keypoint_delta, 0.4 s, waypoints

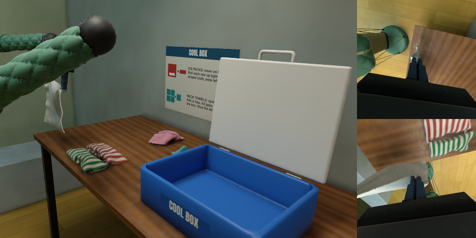R -540 214 1269, -10 99 -9, 66 0 -75, 3. L -695 214 1442, -12 99 -10, 74 16 65, 3. Camera 525, 1 27 96, 100 -3 0

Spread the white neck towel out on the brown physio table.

R452503457497499490491499497 L453504458488497488495497494
